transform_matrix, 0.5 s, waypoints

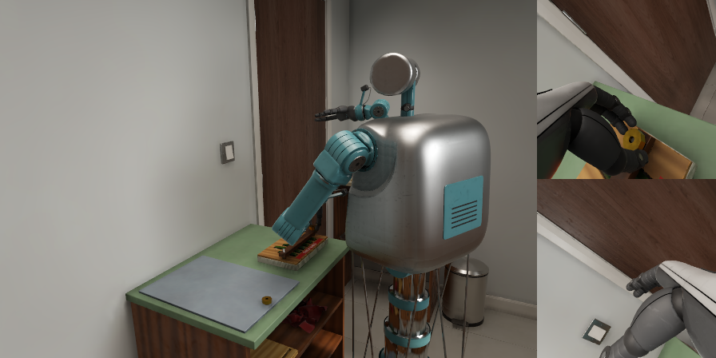R 463 -29 507, 37 93 -3, 90 -37 -23, 96, tips 15 -12 123, 21 106 124, 4 106 125. L 419 60 74, 0 0 -100, -100 -3 0, 33, tips 16 -23 125, 24 -71 125, 7 -70 125. Base. Camera -719 957 615, 83 -51 -23, -53 -85 -4
right matrix: 0.223 0.900 0.375 0.463 -0.055 -0.372 0.926 -0.029 0.973 -0.228 -0.034 0.507; gripper: 0.096; thumb: 0.015 -0.012 0.123; index: 0.021 0.106 0.124; middle: 0.004 0.106 0.125
left matrix: 0.031 -1.000 -0.002 0.419 -1.000 -0.031 -0.004 0.060 0.004 0.002 -1.000 0.074; gripper: 0.033; thumb: 0.016 -0.023 0.125; index: 0.024 -0.071 0.125; middle: 0.007 -0.070 0.125
base: 0.000 0.000 0.000

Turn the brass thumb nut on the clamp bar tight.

right matrix: 0.223 0.900 0.375 0.463 -0.055 -0.372 0.927 -0.028 0.973 -0.227 -0.034 0.507
left matrix: 0.039 -0.999 0.006 0.419 -0.999 -0.039 0.003 0.060 -0.003 -0.006 -1.000 0.072; gripper: 0.023; thumb: 0.015 -0.029 0.125; index: 0.024 -0.066 0.125; middle: 0.007 -0.065 0.125
